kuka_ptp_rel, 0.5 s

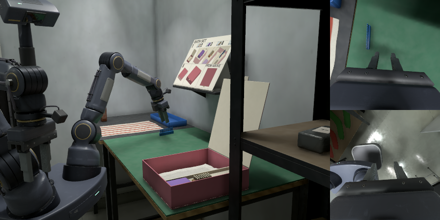R joints 25 -21 13 114 -15 82 -11, 256 -320 995, 0 0 -100, 0 -100 0, 51. L joints 16 13 -54 87 11 50 -21, 283 654 912, 20 24 -95, 78 -62 1, 34. Torso joints 396. Base. Camera 755 -854 1262, -29 94 -18, 96 29 -3

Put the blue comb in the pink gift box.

L: PTP_REL {A1 19.47, A2 10.89, A3 5.42, A4 -11.65, A5 15.05, A6 3.76, A7 -13.40}
